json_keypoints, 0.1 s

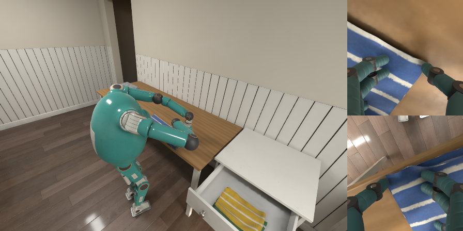R 338 -155 818, 0 3 -100, 13 99 3, 50, tips 0 -34 145, 12 33 147, -12 33 147. L 477 -125 818, -2 2 -100, 63 -78 -3, 50, tips 0 34 146, 12 -33 146, -12 -33 146. Base. Camera -160 -911 1666, 45 72 -52, 86 -51 5
{"right": {"points": [337.7, -159.1, 937.7, 333.4, -189.8, 816.7, 342.4, -120.8, 818.9], "thumb": [0.0, -33.9, 145.2], "index": [11.5, 32.8, 146.6], "middle": [-11.5, 32.7, 146.5]}, "left": {"points": [479.5, -127.3, 938.1, 498.9, -152.0, 817.1, 455.3, -97.7, 819.1], "thumb": [0.0, 34.1, 145.5], "index": [11.5, -32.8, 146.1], "middle": [-11.5, -32.6, 146.2]}, "base": [0.0, 0.0, 0.000]}

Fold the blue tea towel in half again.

{"right": {"points": [337.8, -159.4, 934.6, 333.4, -190.0, 813.5, 342.3, -120.6, 815.9], "thumb": [0.0, -34.1, 145.8], "index": [11.5, 33.0, 146.9], "middle": [-11.5, 32.7, 147.3]}, "left": {"points": [479.9, -127.4, 933.8, 498.9, -151.8, 812.7, 455.4, -97.6, 814.9], "thumb": [0.0, 34.2, 145.7], "index": [11.5, -33.4, 146.3], "middle": [-11.5, -33.0, 146.3]}}
